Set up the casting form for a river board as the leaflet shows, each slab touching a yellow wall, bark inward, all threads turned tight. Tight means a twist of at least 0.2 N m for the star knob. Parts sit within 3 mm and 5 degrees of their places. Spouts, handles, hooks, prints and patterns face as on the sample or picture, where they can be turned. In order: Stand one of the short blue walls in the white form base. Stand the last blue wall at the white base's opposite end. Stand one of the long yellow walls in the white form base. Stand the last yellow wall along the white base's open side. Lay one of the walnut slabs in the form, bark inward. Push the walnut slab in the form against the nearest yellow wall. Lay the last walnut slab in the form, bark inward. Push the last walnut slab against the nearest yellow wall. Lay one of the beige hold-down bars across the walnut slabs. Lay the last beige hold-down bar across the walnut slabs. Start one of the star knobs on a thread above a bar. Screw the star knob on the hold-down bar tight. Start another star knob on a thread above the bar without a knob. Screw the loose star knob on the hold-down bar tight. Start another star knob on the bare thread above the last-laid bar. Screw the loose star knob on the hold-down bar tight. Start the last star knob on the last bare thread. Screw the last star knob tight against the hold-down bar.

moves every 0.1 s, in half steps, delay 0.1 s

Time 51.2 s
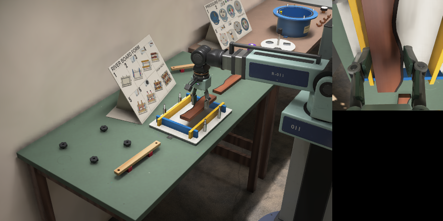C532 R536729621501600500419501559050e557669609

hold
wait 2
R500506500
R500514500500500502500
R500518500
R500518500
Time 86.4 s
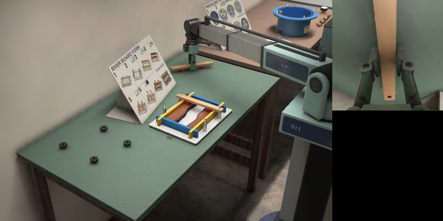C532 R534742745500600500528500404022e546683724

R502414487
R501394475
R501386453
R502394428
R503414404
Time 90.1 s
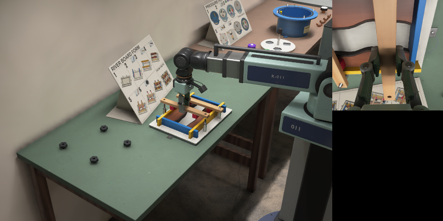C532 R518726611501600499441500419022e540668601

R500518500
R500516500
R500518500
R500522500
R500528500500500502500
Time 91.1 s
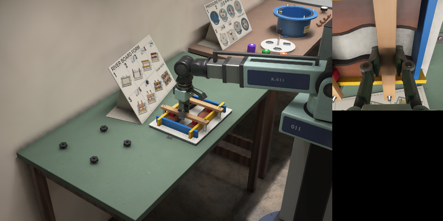C532 R518735611500600500441500419022e541675601

R500504500
hold
hold
R500504500500500500513
hold
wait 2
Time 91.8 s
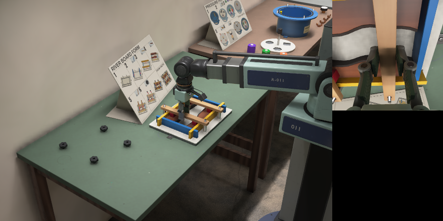C532 R518735611500600500441500419035e540676601

hold
hold
R500474500
R500448498500496500500
R491418494500482500500
R478404484500468500500
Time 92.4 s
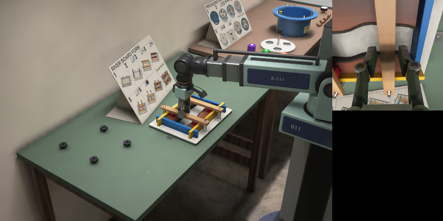C532 R518730611500600500442500418036e541673601

R453410469500458500500
R432426454500454500512
R411456442500450500500
R399480434500450500500
R396502429500450500500
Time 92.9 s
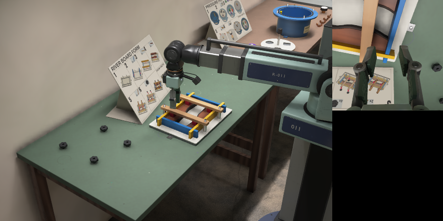C532 R506715603500600500470500405045e532659595

R394514429500452500500
R396520429500450500500
R397524431500450500500
R397526431500450500500
R397526431498452500500
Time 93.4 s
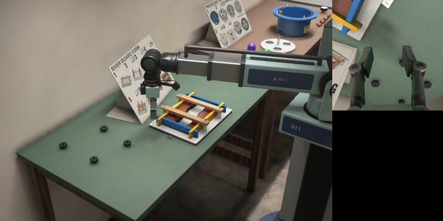C532 R484718588500600501505501400048e511661584

R397526431498452500500
R397526431498452500500
R397526431500450500500
R397526431500450502500
R397526431500450502500
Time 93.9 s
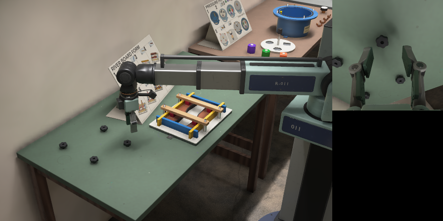C532 R463723573501600500540500408048e489666572

R399526430498452502500
R399528430498452500500
R399530432500452500500
R402534436500452500500
R411534440500456500500
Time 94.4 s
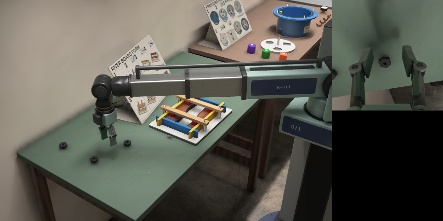C532 R441729559500600500569500428048e468671559

R429534453500464500500
R450532465500474500500
R472522483498484502500
R488512492
hold
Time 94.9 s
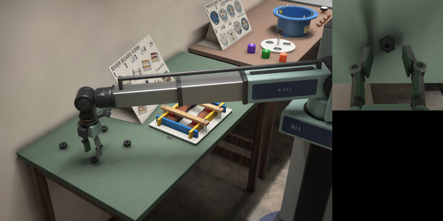C532 R429736551500600500583500444048e454677551

R500500500500500500500
R500500500
hold
R500510500
R500530500
R500546500
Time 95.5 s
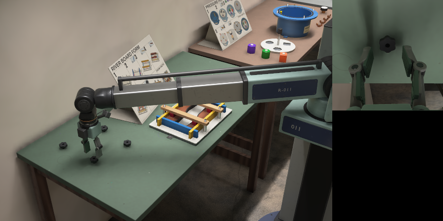C532 R429737551500600500583500445048e454677551

R500550500
R500540500
hold
hold
hold
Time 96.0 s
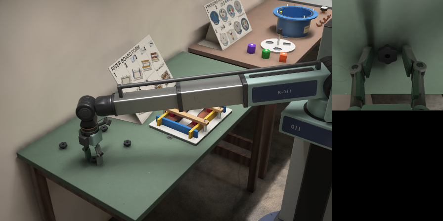C532 R429745551500600500583500445048e454685551

R500500500500500500460
R500500500500500500460
R500500500500500500460
hold
R500500500500500500465
hold
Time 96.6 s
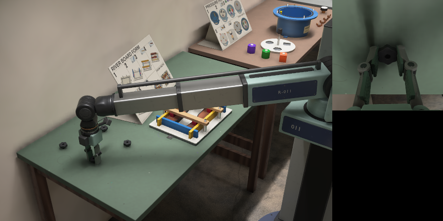C532 R429745551500600500583500445028e454685551

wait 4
R508482509500492500500
R518464521500484500500
R542454545500472500500
R562456567500462500500
R576462585500456500500
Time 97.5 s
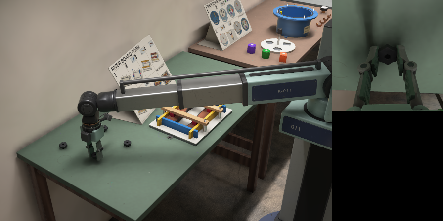C532 R432740554500600500587500451028e457681554

R583466591500452500500
R586468593500450500500
R586472593500450500500
R586474595502450500500
R586474595502450500500
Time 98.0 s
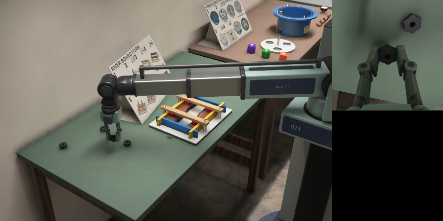C532 R448733572499600500599501483028e474674570

R586474595502448500500
R586474595500450500500
R586474595500450500500
R586474595500450498500
R588474595502448498500
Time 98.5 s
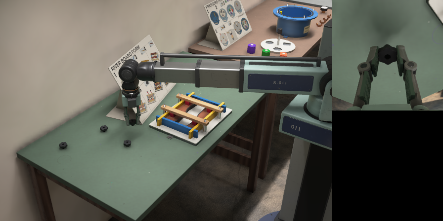C532 R466728592499600500598501519028e491670587

R588476595502448500500
R588476595500450500500
R586478595500450500500
R584482593500452500500
R578488586502454500500
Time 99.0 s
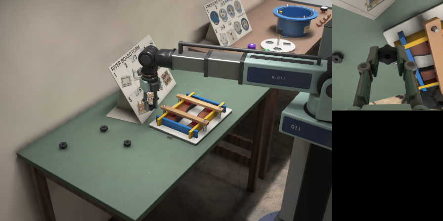C532 R484722612499600499585501553028e508665604

R562500567502464500500
R544512546502474500500
R524514526500484498500
hold
R501502504500498500500
